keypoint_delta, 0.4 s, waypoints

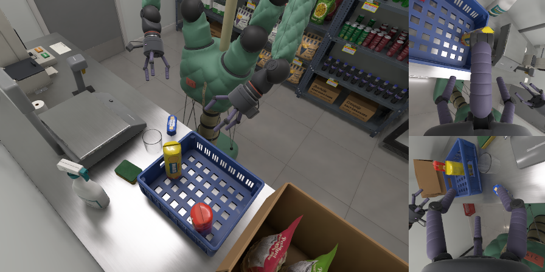R -151 574 732, 13 63 -77, -81 51 28, 82. L 79 546 476, -65 72 -25, -71 -69 -14, 102. Camera 832, 6 79 61, 100 -8 0

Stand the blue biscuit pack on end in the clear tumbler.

R528528489456528496493531555 L521481505500501503501501503
